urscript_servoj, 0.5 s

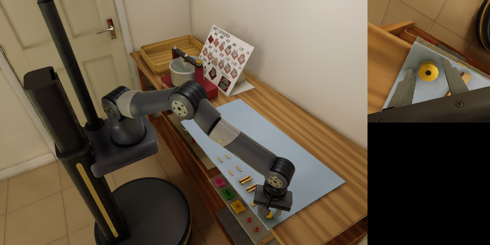R joints 61 73 38 0 69 -107, 367 -565 28, 0 0 -100, -71 70 0, 45. Torso joints 515. Base. Camera -44 -858 841, 31 70 -65, 89 -46 -7
servoj([1.0722, 1.2819, 0.6629, -0.0021, 1.1975, -1.8625])
rq_move(151)
set_torso([0.515])
set_base([0.000, 0.000, 0.0000])

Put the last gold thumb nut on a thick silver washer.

servoj([1.0712, 1.2912, 0.6600, -0.0021, 1.1914, -1.8613])
rq_move(244)
set_base([0.000, 0.000, 0.0001])
